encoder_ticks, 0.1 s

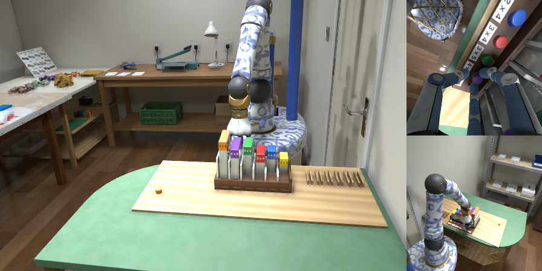R joints -17 7 -29 139 9 29 -19, 368 -54 51, 11 0 -99, 99 0 11, 22, tips 0 -19 146, 17 9 147, -17 9 146. Torso joints 515. Base. Camera 1473 51 596, -91 -19 -38, -18 98 -5
1855,2127,1720,3631,2153,2378,1831,22,0,-19,146,17,9,147,-17,9,146,515,0,0,2048

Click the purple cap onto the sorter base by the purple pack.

1860,2138,1724,3631,2165,2370,1820,19,0,-20,147,14,9,146,-14,9,145,515,0,0,2048
